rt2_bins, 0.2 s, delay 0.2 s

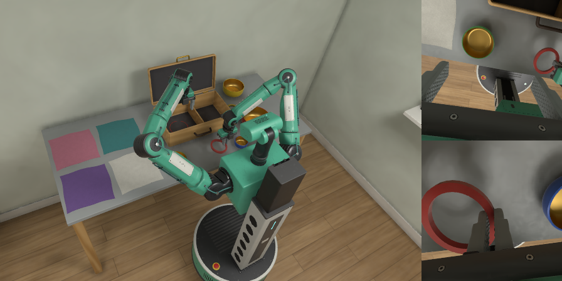R 377 -46 864, 0 1 -100, 1 -100 -1, 8. L 448 227 1175, 0 0 -100, 0 -100 0, 110. Base. Camera -589 790 2293, 53 -40 -75, -50 -86 11

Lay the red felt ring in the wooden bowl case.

0 136 132 159 128 128 128 244 128 128 128 128 128 128 0 128 128 128
